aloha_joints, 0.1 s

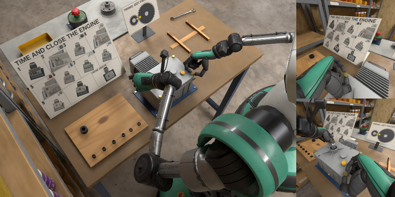R joints 30 62 -58 115 68 -31 35, 391 -96 1005, -19 54 -82, 95 32 -1, 8, tips 18 30 107, 18 63 108, 7 44 74, -10 40 66, -21 39 60. L joints 27 27 -53 104 -9 -81 121, 518 88 1005, 47 -34 -81, -58 -82 0, 8, tips 17 -31 106, 18 -64 108, 6 -43 74, -10 -40 66, -22 -39 60. Torso joints 440. Base. Camera 5 471 1926, 39 -32 -87, -63 -78 0
[0.466, 0.466, -0.924, 1.820, -0.164, -1.422, 2.114, 0.08, 0.017, -0.031, 0.106, 0.018, -0.064, 0.108, 0.006, -0.043, 0.074, -0.010, -0.040, 0.066, -0.022, -0.039, 0.060, 0.518, 1.085, -1.018, 2.010, 1.185, -0.549, 0.607, 0.08, 0.018, 0.030, 0.107, 0.018, 0.063, 0.108, 0.007, 0.044, 0.074, -0.010, 0.040, 0.066, -0.021, 0.039, 0.060, 0.440, 0.000, 0.000, 0.000]

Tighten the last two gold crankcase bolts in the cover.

[0.467, 0.457, -0.924, 1.810, -0.167, -1.437, 2.117, 0.03, 0.017, -0.033, 0.106, 0.018, -0.059, 0.108, 0.006, -0.043, 0.074, -0.010, -0.040, 0.066, -0.022, -0.039, 0.060, 0.528, 1.082, -1.023, 1.996, 1.240, -0.553, 0.554, 0.03, 0.018, 0.033, 0.107, 0.019, 0.058, 0.108, 0.007, 0.044, 0.074, -0.010, 0.040, 0.066, -0.021, 0.039, 0.060, 0.440, 0.000, 0.000, 0.000]
